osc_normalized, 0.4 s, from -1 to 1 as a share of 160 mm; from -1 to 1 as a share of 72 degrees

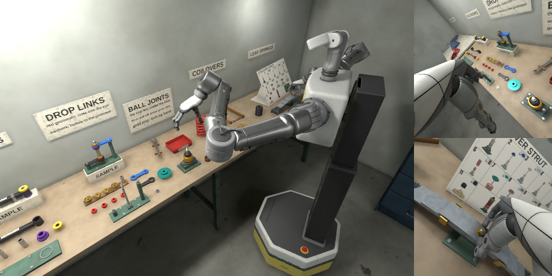R 283 -751 80, 0 0 -100, 96 -27 0, 14, tips 16 29 122, 18 72 124, 6 47 80, -11 43 71. L 588 341 370, 0 1 -100, -67 -74 0, 104, tips 9 10 133, 25 -112 135, 6 -113 135, -11 -113 131. Base. Camera 27 1125 987, 41 -69 -60, -88 -48 -5

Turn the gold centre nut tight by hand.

[0.008, 0.007, 0.002, -0.002, -0.001, 0.233, 0.73, 0.000, 0.000, 0.000, 0.000, 0.000, 0.000, 0.000, 0.000, 0.000, 0.000, 0.000, 0.000, 0.000, 0.000, 0.000, 0.000, 0.000, 0.000, -1.00, 0.000, 0.000, 0.000, 0.000, 0.000, 0.000, 0.000, 0.000, 0.000, 0.000, 0.000, 0.000, 0.000, 0.000, 0.000]
